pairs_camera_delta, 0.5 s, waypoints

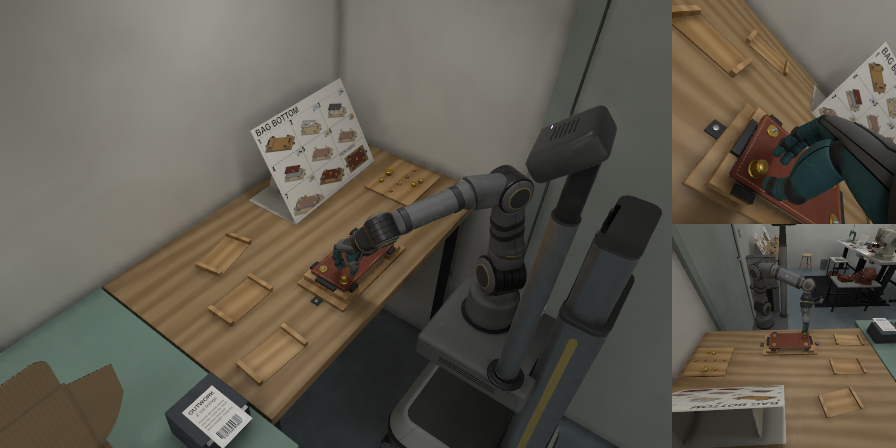R 27 111 1290, 5 76 65, -66 -47 59, 24, tips 12 21 104, 20 58 106, 6 57 105. Base. Camera 1006, 1 -76 -65

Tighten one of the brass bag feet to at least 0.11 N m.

position x=-6 y=-9 z=-6 rotation rx=-0.5 ry=-2.0 rz=+2.3 grip=+1 thumb thumb_x=+0 thumb_y=-1 thumb_z=+1 index index_x=+0 index_y=-1 index_z=+0 | base forward=+0 left=+0 turn_left=+0.0
